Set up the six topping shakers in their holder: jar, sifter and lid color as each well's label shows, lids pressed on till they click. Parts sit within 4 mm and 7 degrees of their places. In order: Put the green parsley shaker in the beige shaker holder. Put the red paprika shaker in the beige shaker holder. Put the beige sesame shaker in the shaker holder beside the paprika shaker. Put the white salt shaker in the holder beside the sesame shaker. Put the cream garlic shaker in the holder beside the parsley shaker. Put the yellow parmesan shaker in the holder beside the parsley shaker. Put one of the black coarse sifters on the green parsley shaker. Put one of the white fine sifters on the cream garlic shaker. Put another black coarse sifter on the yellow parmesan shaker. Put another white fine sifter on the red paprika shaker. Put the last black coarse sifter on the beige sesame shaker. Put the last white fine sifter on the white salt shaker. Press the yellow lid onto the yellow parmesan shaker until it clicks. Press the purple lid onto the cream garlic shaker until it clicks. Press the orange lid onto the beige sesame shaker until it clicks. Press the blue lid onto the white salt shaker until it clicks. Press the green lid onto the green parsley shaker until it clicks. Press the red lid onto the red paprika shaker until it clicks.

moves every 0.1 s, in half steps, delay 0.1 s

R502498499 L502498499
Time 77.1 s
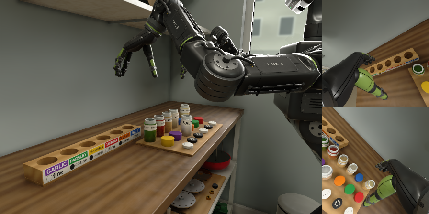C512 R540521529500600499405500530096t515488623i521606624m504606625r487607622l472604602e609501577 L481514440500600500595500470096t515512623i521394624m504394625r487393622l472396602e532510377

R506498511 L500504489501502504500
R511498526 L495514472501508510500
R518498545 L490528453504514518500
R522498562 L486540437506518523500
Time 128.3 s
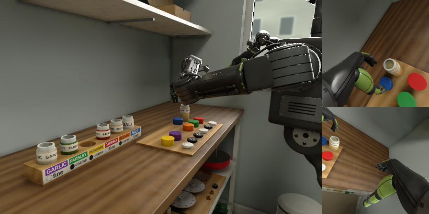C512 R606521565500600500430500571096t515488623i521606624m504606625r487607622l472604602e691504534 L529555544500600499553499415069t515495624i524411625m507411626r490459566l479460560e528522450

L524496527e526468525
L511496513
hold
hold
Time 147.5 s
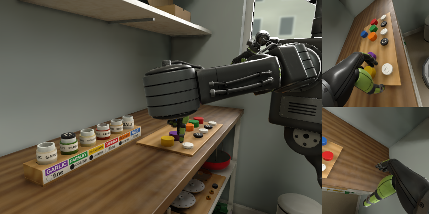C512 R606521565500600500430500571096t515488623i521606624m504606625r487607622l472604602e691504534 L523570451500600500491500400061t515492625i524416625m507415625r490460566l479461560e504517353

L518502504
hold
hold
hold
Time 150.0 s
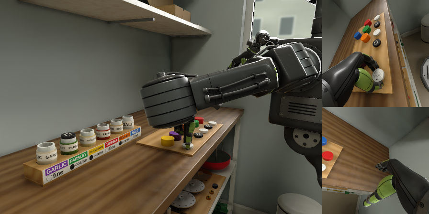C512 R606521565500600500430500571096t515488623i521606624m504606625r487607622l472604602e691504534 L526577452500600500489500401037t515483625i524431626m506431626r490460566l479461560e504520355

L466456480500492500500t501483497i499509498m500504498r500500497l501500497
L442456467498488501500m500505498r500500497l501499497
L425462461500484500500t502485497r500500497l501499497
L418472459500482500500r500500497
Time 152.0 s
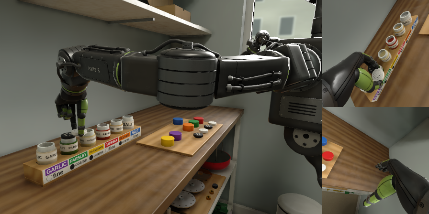C512 R606521564500600500430500571096t515488623i521606624m504606625r487607622l472604602e691504534 L436552408501600500553500415034t515480624i524431626m506431625r490457556l478458551e508509343

L425490463499484503500t503482496i498511497m500507498
L436498467499486503500t503481496
L456508477501490502500
L476516485500494500500
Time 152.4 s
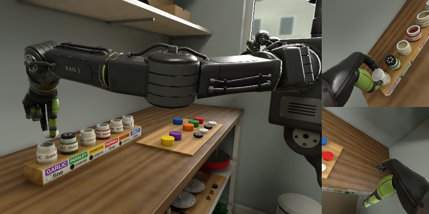C512 R606521564500600500430500571096t515488623i521606624m504606625r487607622l472604602e691504534 L422552401500600500562500421034t516480624i524431625m506431625r490457556l478458551e504510351

L491510493498496501500t502483497i499510498m500506498
Lt501486498i499509498m500505499
hold
hold
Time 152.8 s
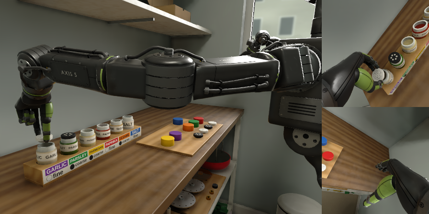C512 R606521564500600500430500571096t515488623i521606624m504606625r487607622l472604602e691504534 L420554400500600500563499422034t516481625i524431626m507431625r490457556l478458551e503511352

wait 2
L504498501
hold
L504496501
hold
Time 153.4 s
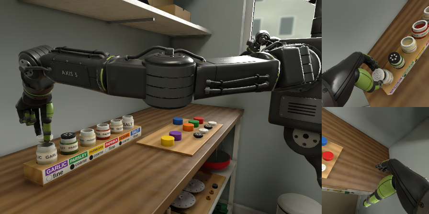C512 R606521564500600500430500571096t515488623i521606624m504606625r487607622l472604602e691504534 L421554400500600499563499422034t515481625i524431626m507431625r490457556l478458551e503511352

hold
hold
L503504501499500504500
L501512504500500506500
L503516503499500504500
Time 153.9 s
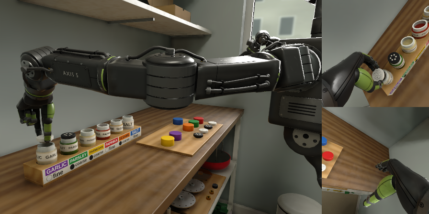C512 R606521564500600500430500571096t515488623i521606624m504606625r487607622l472604602e691504534 L421556401498600499563501422034t515481625i524431626m507431625r490457556l478458551e504511351

L503514501
L502512499501500502500
L503508501
hold
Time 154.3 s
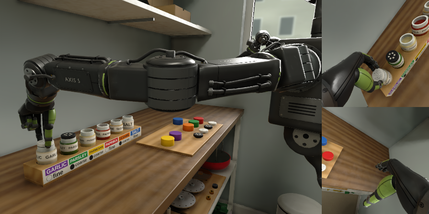C512 R606521564500600500430500571096t515488623i521606624m504606625r487607622l472604602e691504534 L421559401497600499563502422034t515481625i524431626m507431625r490457556l478458551e504512350

hold
Lt502488498i499507499m500504499
L502498499t501496500i500502500m500501500
Lt500501500i500499500m500499500
L502496499t500503500i500497500m500497500
L502492499t500505500i500495500m500495500
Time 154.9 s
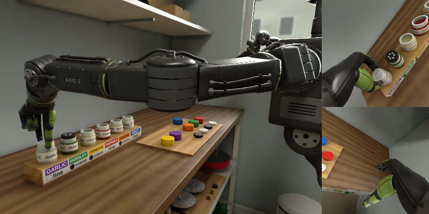C512 R606521564500600500430500571096t515488623i521606624m504606625r487607622l472604602e691504534 L421559401497600499563502422037t515482625i524430626m507430626r490457556l478458551e504512351

L504486501t500514499i500483499m500485499r500502503l500501504
L515476505t500509499i500487499r500503504l500501503
L529468515t500504500m500491500r500502506l501502505
L552472533t500499500m500498500l500500503
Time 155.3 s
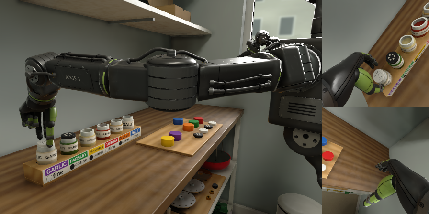C512 R606521564500600500430500571096t515488623i521606624m504606625r487607622l472604602e691504534 L423555402497600499563502422062t515493624i524416625m507416625r490460559l478459554e505510348

L572484547l500499503
L585500555r500500502l500500503
L591508559499500498500r500500502l500500502
L591512561r500500502
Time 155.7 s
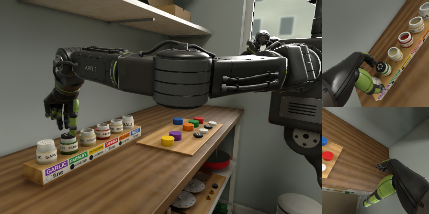C512 R606521564500600500430500571096t515488623i521606624m504606625r487607622l472604602e691504534 L438554413496600499563501422061t515491624i524415625m507415625r490460563l478460558e510508342

L589512560r500500502l501501501
L590512557l501501501
L590512557501500497500
L588514558
